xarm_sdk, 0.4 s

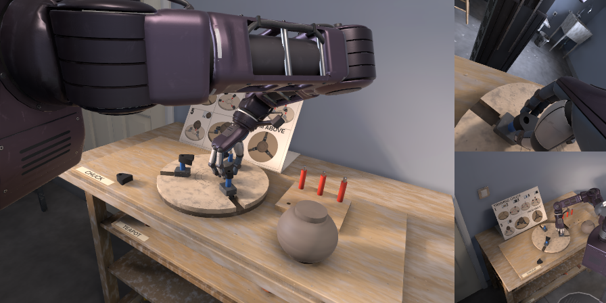R 398 -218 930, -3 -5 -100, -66 75 -2, 20, tips 13 21 104, 20 52 105, 5 56 105, -8 34 48, -18 34 43. Base. Camera -180 -327 1239, 90 18 -40, 21 -98 5
arm.set_servo_cartesian([398.4, -218.2, 929.8, -179.0, -3.3, -139.1])
arm.set_gripper_position(216)
arm.move_thumb(12.5, 20.9, 104.3)
arm.move_index(19.8, 51.9, 105.4)
arm.move_middle(4.8, 56.0, 105.3)
arm.move_ring(-8.2, 34.4, 47.6)
arm.move_little(-18.2, 34.3, 43.5)
base.move(0.0, 0.0, 0.0)

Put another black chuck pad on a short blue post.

arm.set_servo_cartesian([397.2, -218.5, 928.3, -179.0, -3.4, -139.1])
arm.set_gripper_position(291)
arm.move_thumb(12.4, 16.2, 104.5)
arm.move_index(20.0, 56.2, 105.3)
arm.move_middle(4.8, 60.3, 105.4)
arm.move_ring(-8.3, 34.1, 48.1)
arm.move_little(-18.2, 33.3, 44.5)
base.move(0.0, -0.1, 0.0)
